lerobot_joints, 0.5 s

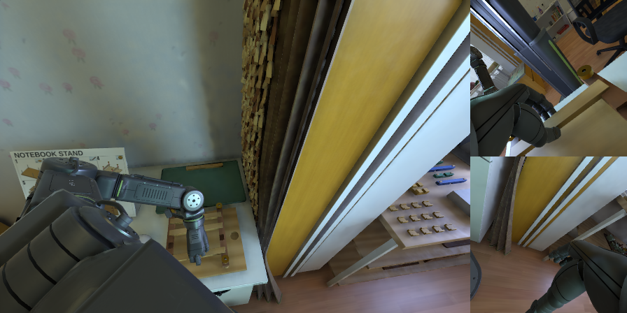R joints -25 38 -33 86 -10 -17 42, 222 -260 632, -9 -3 -100, 95 29 -10, 81, tips 13 -10 103, 18 89 104, 3 90 105, -11 90 102, -24 88 86. L joints 11 72 -58 112 96 -66 -110, 215 274 831, -4 -3 -100, 68 73 -5, 15, tips 12 -24 104, 20 -51 105, 5 -53 105, -9 -36 47, -18 -35 43. Torso joints 821. Base. Head 35 45. Camera 117 47 1494, 58 41 -70, 58 -81 0
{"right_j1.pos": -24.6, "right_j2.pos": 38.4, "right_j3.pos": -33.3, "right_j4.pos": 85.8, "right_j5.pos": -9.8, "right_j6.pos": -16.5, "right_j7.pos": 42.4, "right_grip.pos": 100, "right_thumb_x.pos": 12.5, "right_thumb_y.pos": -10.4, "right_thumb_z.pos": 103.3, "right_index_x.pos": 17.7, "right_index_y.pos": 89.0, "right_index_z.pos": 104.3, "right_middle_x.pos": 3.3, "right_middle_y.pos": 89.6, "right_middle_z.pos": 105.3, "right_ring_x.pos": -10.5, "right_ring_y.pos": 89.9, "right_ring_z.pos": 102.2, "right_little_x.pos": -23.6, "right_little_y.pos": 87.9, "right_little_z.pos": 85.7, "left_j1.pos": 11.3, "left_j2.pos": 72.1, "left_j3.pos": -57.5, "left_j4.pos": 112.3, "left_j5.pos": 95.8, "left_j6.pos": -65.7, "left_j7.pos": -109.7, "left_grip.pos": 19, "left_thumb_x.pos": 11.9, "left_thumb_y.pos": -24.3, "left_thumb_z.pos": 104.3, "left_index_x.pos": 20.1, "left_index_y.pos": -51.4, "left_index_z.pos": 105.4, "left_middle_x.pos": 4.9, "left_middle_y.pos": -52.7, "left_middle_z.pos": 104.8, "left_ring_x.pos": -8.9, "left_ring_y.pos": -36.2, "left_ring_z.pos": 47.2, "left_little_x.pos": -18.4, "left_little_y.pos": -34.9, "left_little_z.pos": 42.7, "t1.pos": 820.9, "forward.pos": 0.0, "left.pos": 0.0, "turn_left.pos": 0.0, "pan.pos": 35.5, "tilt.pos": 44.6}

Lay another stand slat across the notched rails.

{"right_j1.pos": -24.6, "right_j2.pos": 38.4, "right_j3.pos": -33.3, "right_j4.pos": 85.8, "right_j5.pos": -9.8, "right_j6.pos": -16.6, "right_j7.pos": 42.4, "right_grip.pos": 100, "right_thumb_x.pos": 12.5, "right_thumb_y.pos": -10.3, "right_thumb_z.pos": 103.3, "right_index_x.pos": 17.8, "right_index_y.pos": 89.0, "right_index_z.pos": 104.3, "right_middle_x.pos": 3.3, "right_middle_y.pos": 89.6, "right_middle_z.pos": 105.3, "right_ring_x.pos": -10.6, "right_ring_y.pos": 89.9, "right_ring_z.pos": 102.2, "right_little_x.pos": -23.6, "right_little_y.pos": 87.8, "right_little_z.pos": 85.8, "left_j1.pos": 11.3, "left_j2.pos": 72.0, "left_j3.pos": -57.6, "left_j4.pos": 112.2, "left_j5.pos": 95.8, "left_j6.pos": -65.6, "left_j7.pos": -109.8, "left_grip.pos": 32, "left_thumb_x.pos": 12.5, "left_thumb_y.pos": -18.3, "left_thumb_z.pos": 104.3, "left_index_x.pos": 20.4, "left_index_y.pos": -59.3, "left_index_z.pos": 105.5, "left_middle_x.pos": 5.0, "left_middle_y.pos": -58.6, "left_middle_z.pos": 104.9, "left_ring_x.pos": -8.9, "left_ring_y.pos": -35.2, "left_ring_z.pos": 48.2, "left_little_x.pos": -18.4, "left_little_y.pos": -34.9, "left_little_z.pos": 43.7, "t1.pos": 820.8, "forward.pos": 0.0, "left.pos": 0.2, "turn_left.pos": 0.0, "pan.pos": 35.3, "tilt.pos": 44.6}
